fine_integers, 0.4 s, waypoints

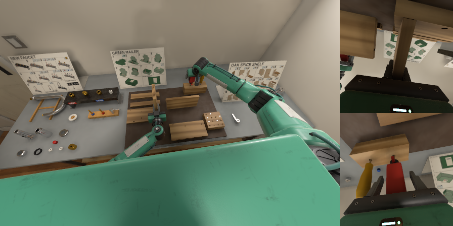R 785 -282 165, 53 0 -85, 1 100 0, 75. L 582 14 122, 99 -1 -11, 1 100 0, 18. Base. Head -9 58. Camera 123 -12 761, 52 -8 -85, -15 -99 0
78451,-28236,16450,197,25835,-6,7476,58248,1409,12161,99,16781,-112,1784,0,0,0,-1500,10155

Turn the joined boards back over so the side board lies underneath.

77216,-28218,18576,200,25847,-7,7476,58286,1438,11976,49,16898,-169,4984,-1,-2,-5,-1492,10152
